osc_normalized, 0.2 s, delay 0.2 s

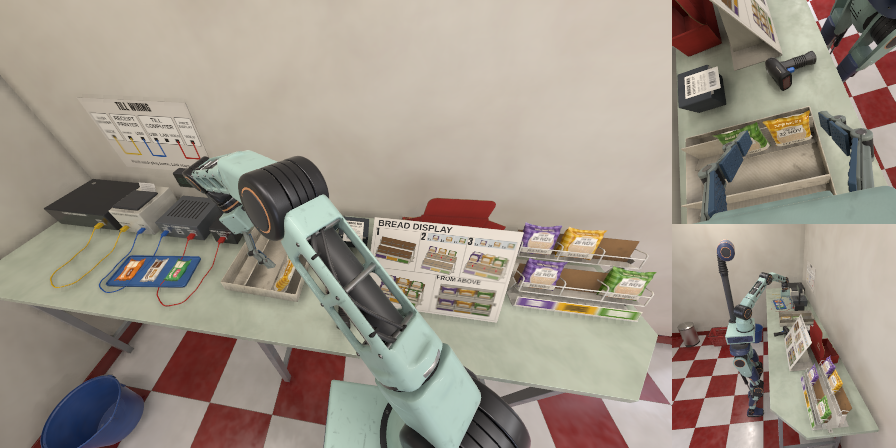R 419 374 191, -3 -49 -87, -100 6 0, 112. Base. Camera 1 145 726, 71 8 -70, 12 -99 0

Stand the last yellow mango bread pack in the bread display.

[-0.004, -0.005, -0.090, 0.000, 0.000, 0.000, -0.62, 0.000, 0.000, 0.000]
